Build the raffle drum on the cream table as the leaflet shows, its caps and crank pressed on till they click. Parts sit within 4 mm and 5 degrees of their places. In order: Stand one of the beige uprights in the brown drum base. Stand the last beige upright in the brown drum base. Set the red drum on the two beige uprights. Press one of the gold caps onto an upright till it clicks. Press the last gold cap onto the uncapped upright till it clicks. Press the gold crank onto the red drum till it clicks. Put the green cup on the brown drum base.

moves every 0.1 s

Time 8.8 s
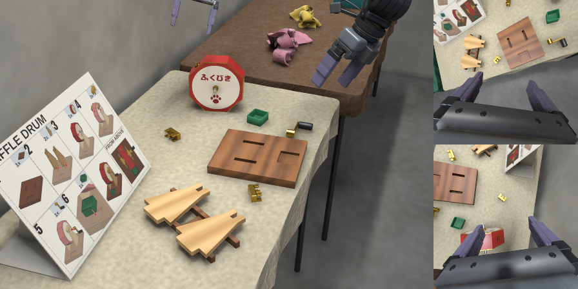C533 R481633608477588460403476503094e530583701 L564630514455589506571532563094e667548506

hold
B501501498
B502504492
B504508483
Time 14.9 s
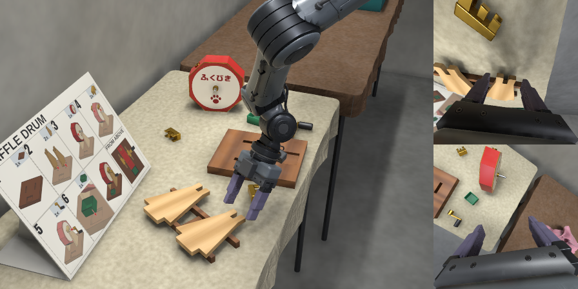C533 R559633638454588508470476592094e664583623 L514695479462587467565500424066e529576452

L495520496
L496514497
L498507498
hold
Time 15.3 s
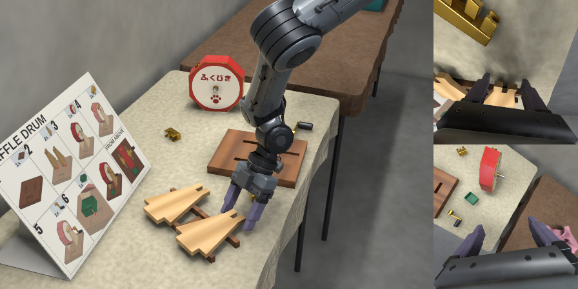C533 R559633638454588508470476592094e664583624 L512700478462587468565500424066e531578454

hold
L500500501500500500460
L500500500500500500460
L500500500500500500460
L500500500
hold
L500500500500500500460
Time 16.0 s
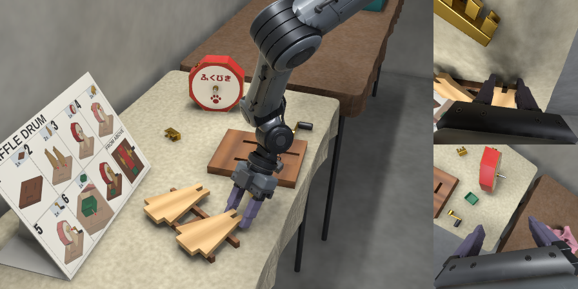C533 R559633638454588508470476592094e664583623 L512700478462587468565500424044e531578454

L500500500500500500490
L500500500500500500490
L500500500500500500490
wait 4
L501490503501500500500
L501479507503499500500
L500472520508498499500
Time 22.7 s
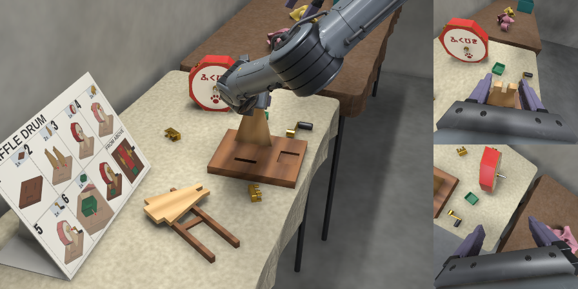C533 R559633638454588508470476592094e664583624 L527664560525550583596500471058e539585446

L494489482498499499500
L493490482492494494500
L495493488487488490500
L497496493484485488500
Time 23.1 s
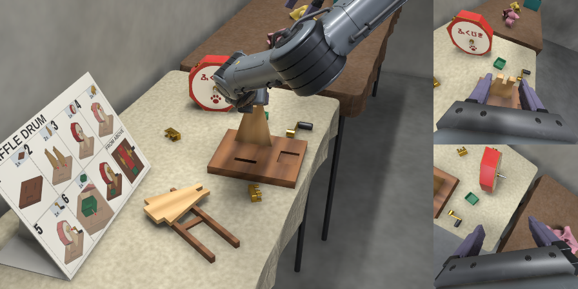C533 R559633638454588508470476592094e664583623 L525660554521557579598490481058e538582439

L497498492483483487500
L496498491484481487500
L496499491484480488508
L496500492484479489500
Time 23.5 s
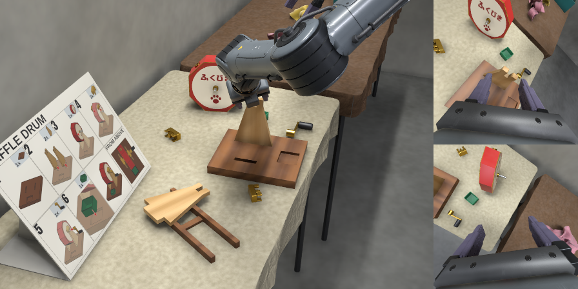C533 R559633638454588508470476592094e664583624 L524660550513572568594470513058e538580437

L496499493485479490500
L496500492486478491500
L496501491486477492500
L496501491487476493500
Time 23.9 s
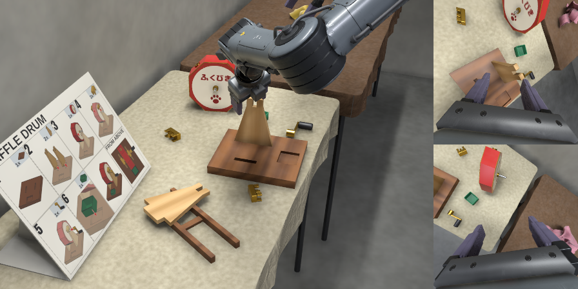C533 R559633638454588508470476592094e664583623 L522660546504584554578464551066e537580439

L495501491488476494500
L495502490488475495500
L494503489488475496500
L492504487489474497500
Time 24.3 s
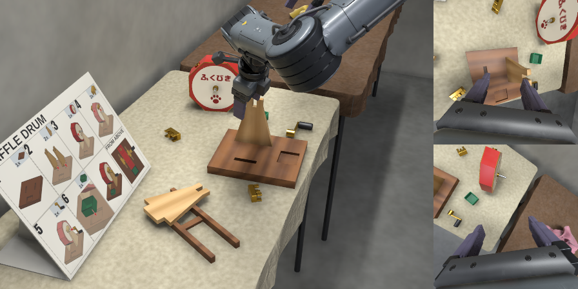C533 R559633638454588508470476592094e664583623 L519660541493592537551471581066e536582443

L491506485490474498500
L490508483490474500500
L488509481490473501500
L486511479490473503500
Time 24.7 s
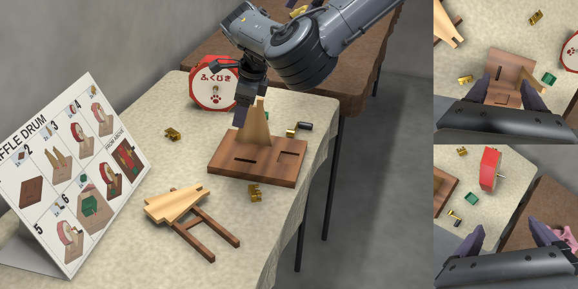C533 R559633638454588508470476592094e664583623 L515663534483597518513484598066e537584448

L484514476491474504500
L481517472491474505500
L478521468491474507500
L476523467491475509500
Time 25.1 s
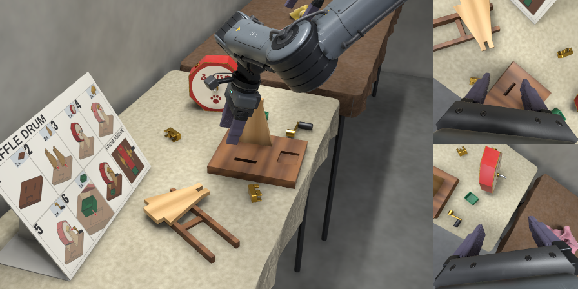C533 R559633638454588508470475592094e664583623 L507671522472596496475497597066e538587452

L477524466491476509500
L479525470492477510500
L481524474494479511500
L487520482496485509500
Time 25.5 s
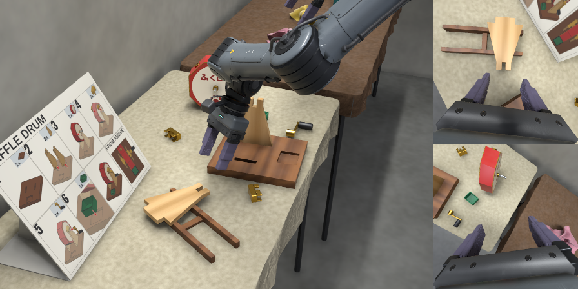C533 R559633638454588508470475592094e664583623 L497682508464590473443501582066e540590457

L492515489497490506500
L496508496498495504500
hold
L500500500
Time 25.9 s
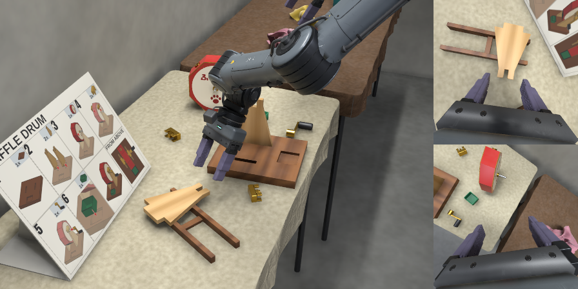C533 R559633638454588508470475592094e664583623 L495686506462586467435500576066e541592460

hold
hold
hold
L496511498
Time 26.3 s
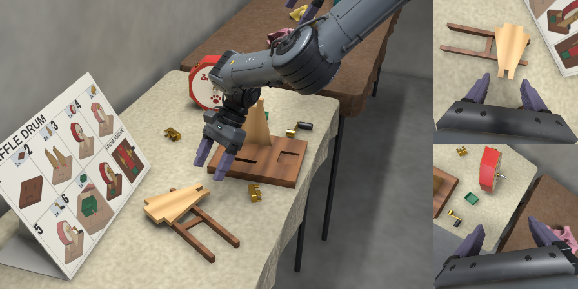C533 R559633638454588508470476592094e664583623 L495686505461586467435500576066e541592459

L493523495
L493527495501500499500
L495525496
L495519497
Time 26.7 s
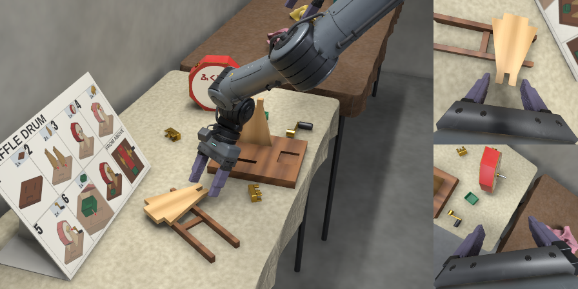C533 R559633638454588508470475592094e664583623 L492698503462587468435500576066e541592463

L497514497
L498508498
hold
hold
L500499500500500500460
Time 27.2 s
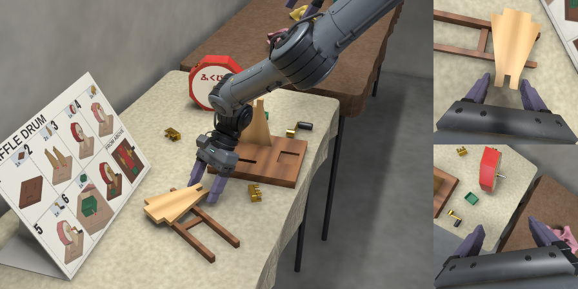C533 R559633638454588508470476592094e664583623 L491700502462587468435500576066e541592465

L500500500500500500460
L500500500500500500460
hold
L500500500500500500460
L500500500500500500460
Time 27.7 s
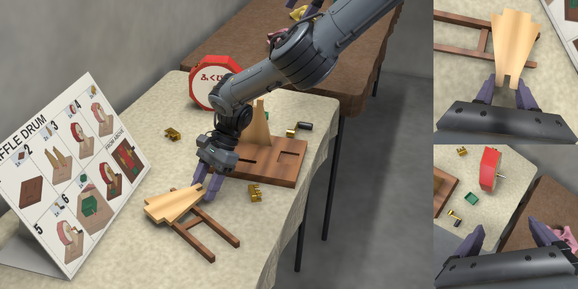C533 R559633638454588508470476592094e664583624 L491700502462587468435500576043e541592465

L500500500500500500490
L500500500500500500490
L500500500500500500490
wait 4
L500490501502500501500
L501479503506500501500
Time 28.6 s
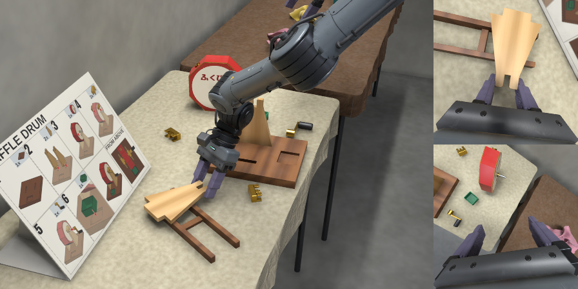C533 R559633638454588508470475592094e664583624 L492697503462587470435498576043e541592463

L501471507514499501500
L504465515522498501500
L508460524527498502500
L511457530529498501500
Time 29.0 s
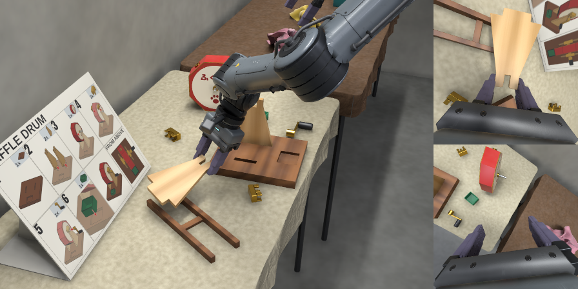C533 R559633638454588508470476592094e664583624 L494682511460592500434471569043e540587443

L514455535529498499500
L516455538529497498500
L521460540527496493500
L526466541525496488500e507500490
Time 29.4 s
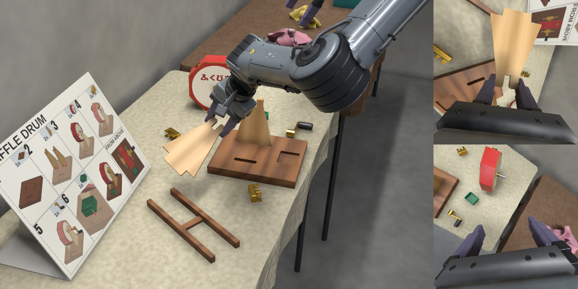C533 R559633638454588508470476592094e664583624 L502663527465587536427451549043e545584430

L530475540521496482500e502503501
L533483536516496477500
L533490532512496474500
L531496529509497473500
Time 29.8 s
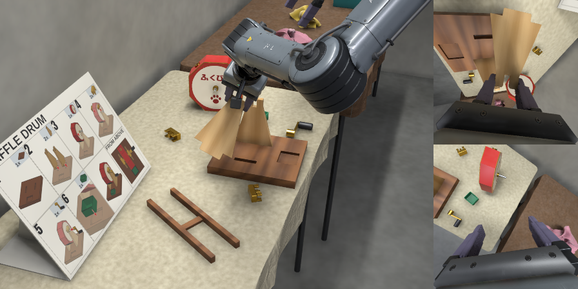C533 R559633638454588508470476592094e664583624 L516656543492583555411470533043e545586433

L527501523507498474500
L521503517506498476500
L513504510504498481500
L507505504502499487500
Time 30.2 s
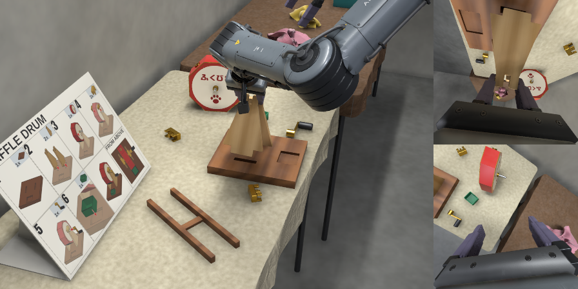C533 R559633638454588508470475592094e664583624 L524658549517577562404498529043e544590441

L502503501501500494500
L500501500
L500500500500500500500
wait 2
L500506501
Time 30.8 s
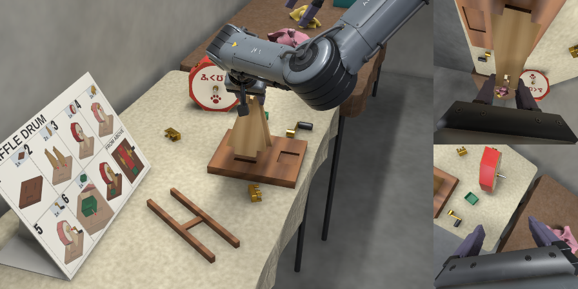C533 R559633638454588508470476592094e664583624 L524658550519576562404501529043e544590442

L501512501
L501512501500500501500
L500508500
L499504500500500500500
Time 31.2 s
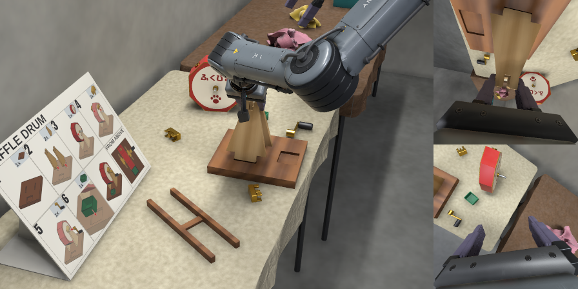C533 R559633638454588508470476592094e664583624 L524663550519576562404500529043e545591443

L499501501
L500499501501500500500
L500498500503500499500
L498497492509500497500
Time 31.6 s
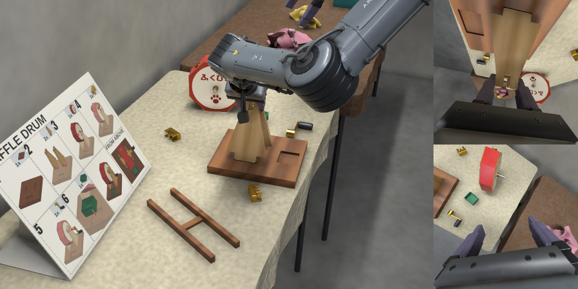C533 R559633638454588508470476592094e664583624 L524663550519575563404500529043e545591443

L495495484515500495500
L494495478518500494500
L493496478517500495500
L495500483513500496500
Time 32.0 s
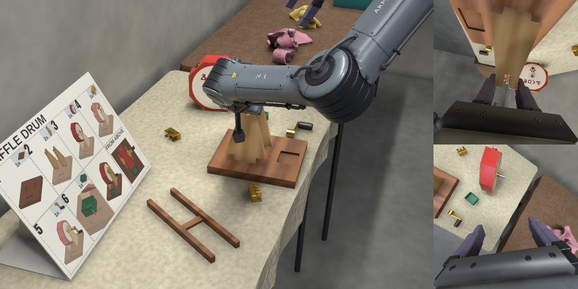C533 R559633638454588508470476592094e664583624 L522661542524556579404500529043e550592435

L496503488508500498500
L498505494503500499500
L499506498
L500507500
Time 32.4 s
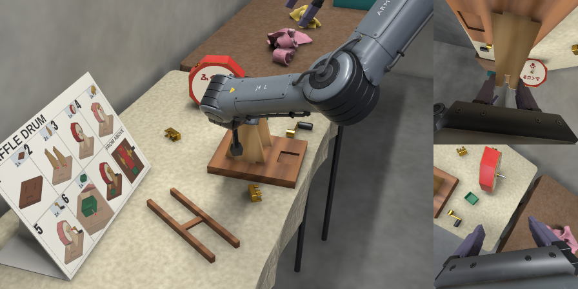C533 R559633638454588508470476592094e664583624 L521663539525549583404500529043e551593435

L500507499
L500504499
hold
hold
L500500500500500500500
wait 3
L500500500500500500515
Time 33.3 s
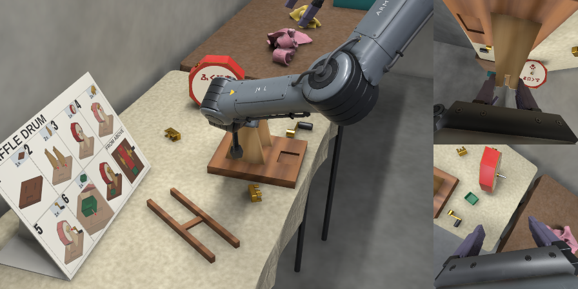C533 R559633638454588508470476592094e664583624 L521664539525549583404500529043e551593435

hold
hold
hold
hold
hold
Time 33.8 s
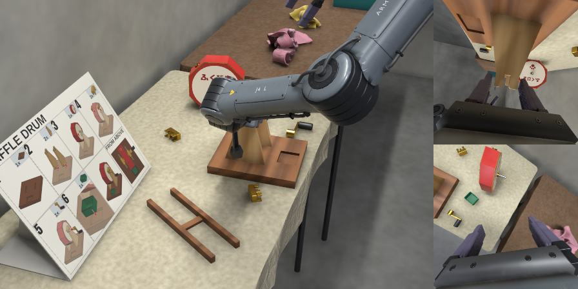C533 R559633638454588508470476592094e664583624 L521664539525549583404500529058e551593435

hold
hold
hold
R489504498499502501500 L497495490499500500500
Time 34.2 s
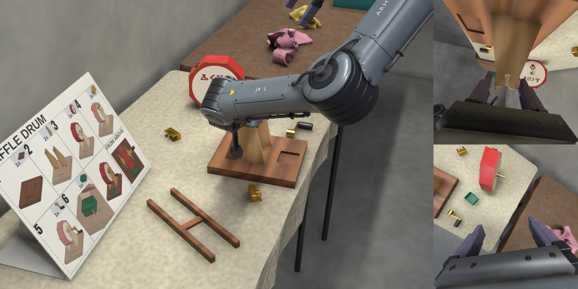C533 R559633638454588508470476592094e664583624 L521664539525549583404500529058e551593435

R477508495497504502493 L494490480498500502500
R464512491495506504500 L492487473492499508500
R456516489494508505500 L496488471486499513500
R452517488494509505500e463532494 L499490467482499516500
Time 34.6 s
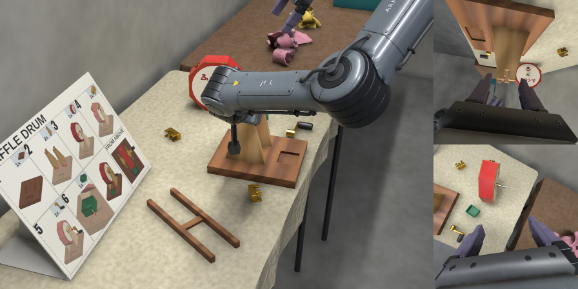C533 R548638635451587507477480595094e653592625 L519660530520558579404495528058e554588424

R451517488494509505500e462530489 L499493464480498517500
R450517488493509505500e463528487 L501496462478498517500
R451516488493509505500e464524485 L503498462478498517500
R451515488493509505500e466521484 L504500460479498517500
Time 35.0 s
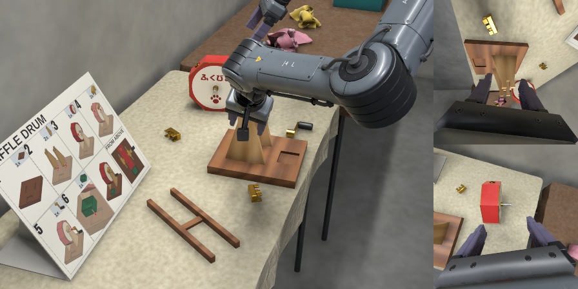C533 R523646629445584505494490599087e637605620 L519657512498585553407478530058e558580412

R452514487493509504500e466517485 L505502456478497517500
R455510485494510503500e467514487 L508504452478497516500
R461505485495509502500e470511490 L511504448480497514500
R474505487497506501500e480507495 L514506445482496512500
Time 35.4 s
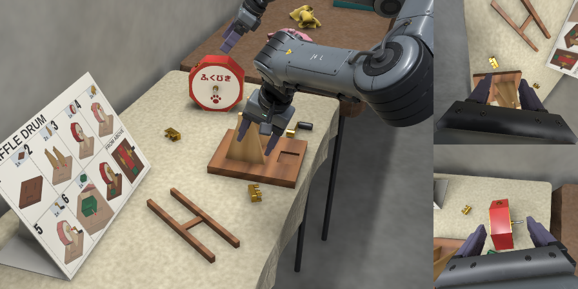C533 R503651622443582505508499600087e622611614 L523658491475594524412467535058e565574404

R485507491499504500500e490502500 L516507445484496509500
R495506496e496500501 L519508446488497506500
L519508447490497505500
R500500500 L520508447491496504500
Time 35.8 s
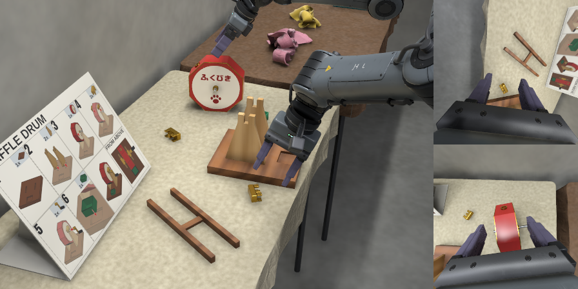C533 R499653620443582506511500599087e619612614 L531661467464593503414465538058e577565393

L519507449492496503500
L517505450491496504500
L515502454490496505500
L510498469491497505500
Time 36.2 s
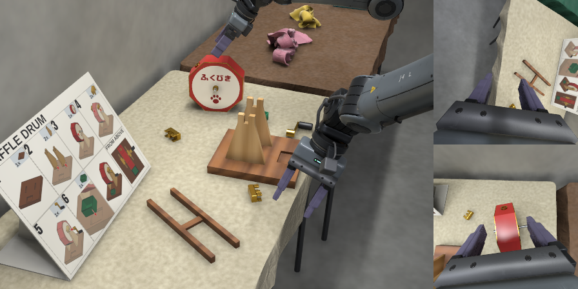C533 R499653620443582506511500599087e619612614 L539664445459590488414466537058e587556387

L503495484492498505500
L499496494495498503500
hold
hold
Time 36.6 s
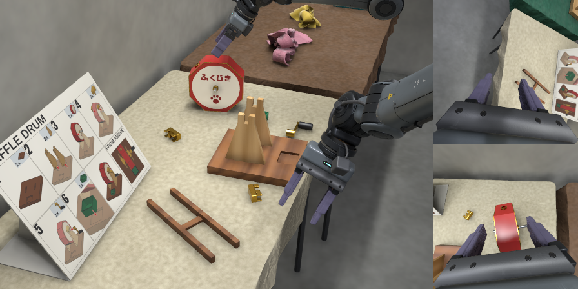C533 R499653620443582506511500599087e619612614 L540662441456588480414465538058e588556387

hold
hold
hold
R497512500
R494523500
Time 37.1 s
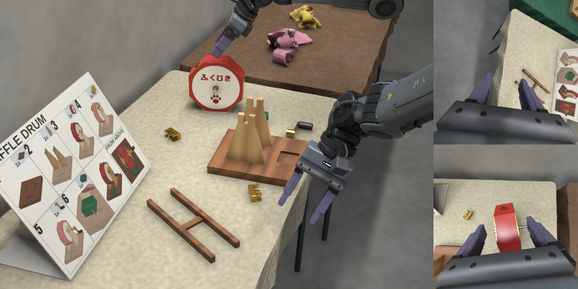C533 R499655620443582506511500599087e619612615 L540662441456587480414465538058e588556387

R492529500
R492530499501500500500e493500504
R493526499e493501500
R495519499
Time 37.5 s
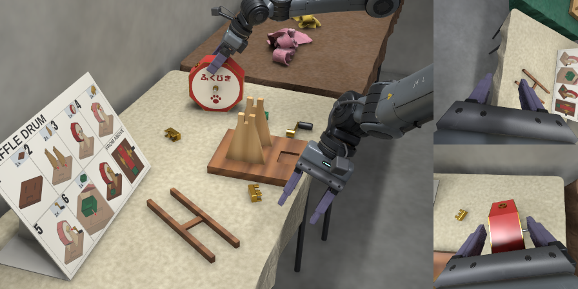C533 R496667619443582507511500599087e616612617 L540662441456587480414465538058e588556387

R495515501500500500500
R497513501e494498507
R498507501e497498507
hold
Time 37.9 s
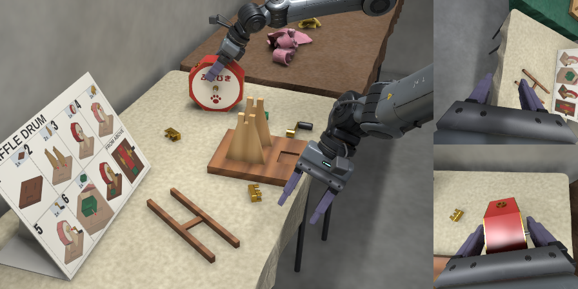C533 R494672620443582507511499599087e614611619 L540662441456587480414465538058e588556387

R500500499
R500500499500500500460
R500500500500500500460
R500500500500500500460
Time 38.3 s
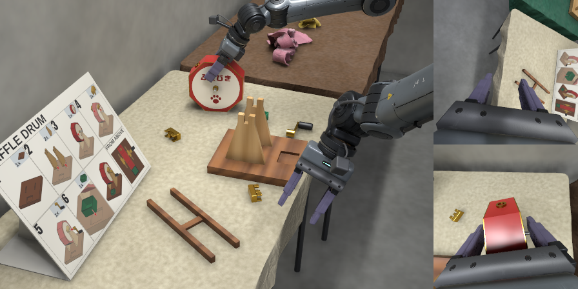C533 R494672620443582507511500599087e614611619 L540662441456587480414465538058e588556387

hold
hold
R500500500500500500460
R500500500500500500460
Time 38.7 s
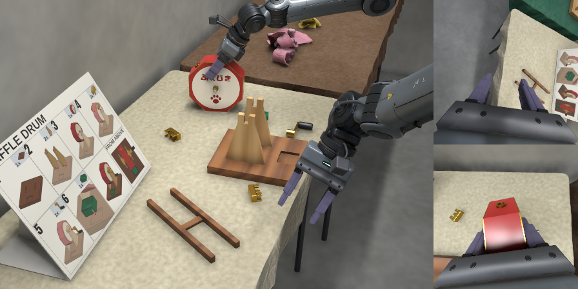C533 R494672620443582507511500599062e614611619 L540662441456587480414465538058e588556387

R500500500500500500490
R500500500500500500490
R500500500500500500490
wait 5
R500488499
R500474497
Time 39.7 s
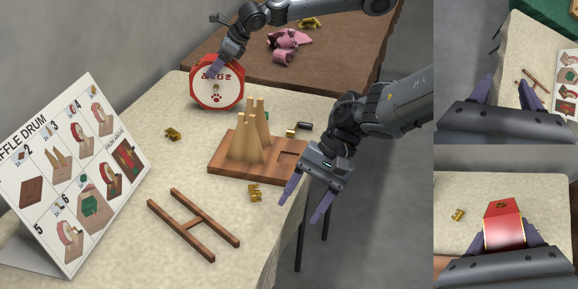C533 R494669619443582506511500599062e614611619 L540662441456587480414465538058e588556387

R497460491499501500500e500502494
R497452482499502499500e496505486
R496451470499503499500e492506482
R495456462499503500500e489506483
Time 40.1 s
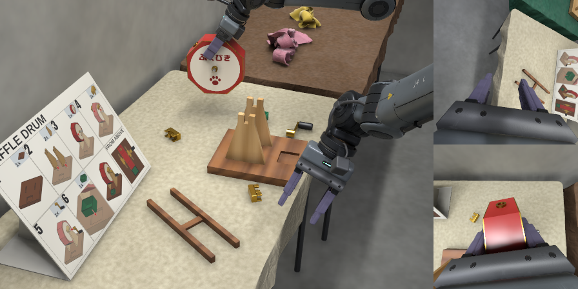C533 R494652612445583507514501599062e613613615 L540662441456587480414465538058e588556387

R494460456498503500500
R495463453498503500500
R498467450499503500500
R502470449499502500500
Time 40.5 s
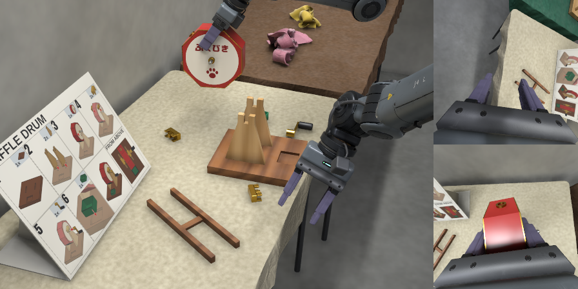C533 R492637591445583508519502598062e605613614 L540662441456587480414465538058e588556387

R507473448499502500500
R514477447499503500500
R522483449499503500500
R529489451499503501500
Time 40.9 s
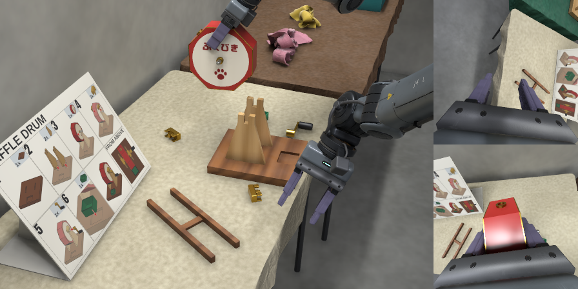C533 R501626566446583510523504597062e592610621 L540662441456587480414465538058e588556387

R535495453499503501500
R536502457499503501500
R532514463499503501500
R525526471499502501500
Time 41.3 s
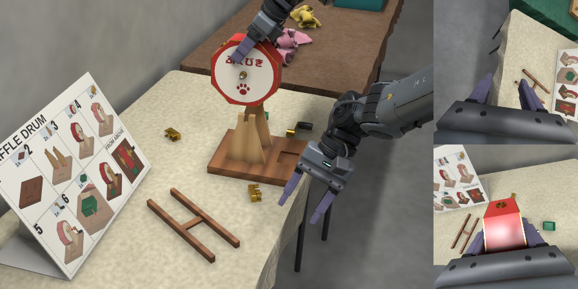C533 R515630549444582512528505596062e579605625 L540662441456587480414465538058e588556387

R514534485500501501500
R504536495
R500531500
R500524500499500499500
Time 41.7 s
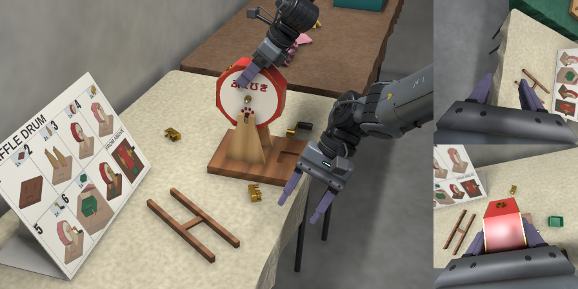C533 R518644547443582512529506596062e570600627 L540662441456587480414465538058e588556387

R501513500
R500504500
hold
hold
hold
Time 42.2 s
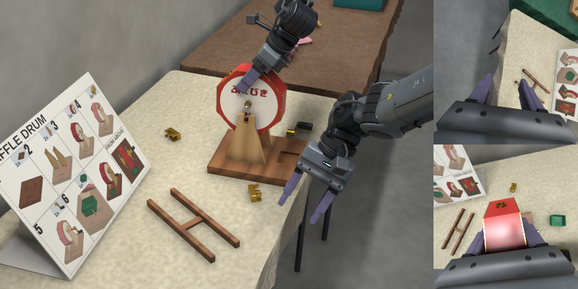C533 R518647547444582512529506596062e569599628 L540662441456587480414465538058e588556387

R500503500
R500508501501500500500
R500509502
R500507501
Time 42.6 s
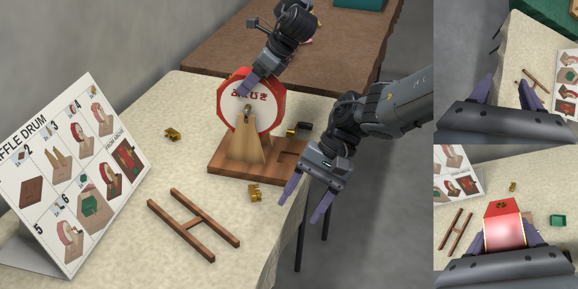C533 R518650547444582513529505596062e567598628 L540662441456587480414465538058e588556387

R501504501
R501502502
R500501501502500500500
R500501500503500499500
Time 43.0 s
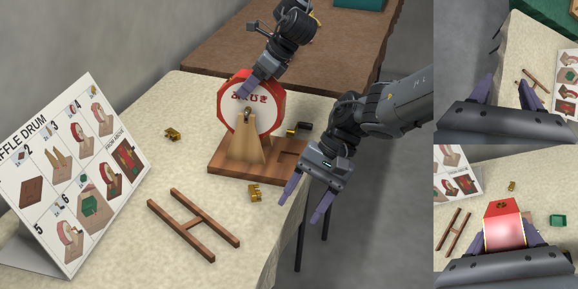C533 R518652548444582514529504596062e567598628 L540662441456587480414465538058e588556387

R500501498503500499500
R500502498503500499500
R500503499
R500505499
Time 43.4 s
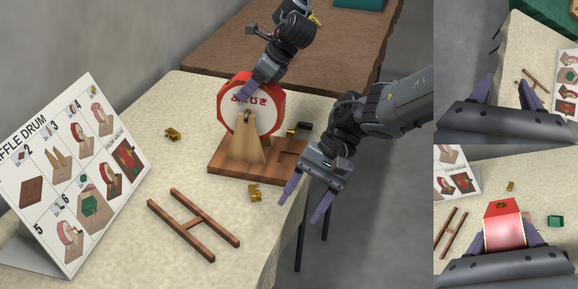C533 R518653547445582517529500596062e567599625 L540662441456587480414465538058e588556387

R500506500
R500506500
R500506500
R500505500
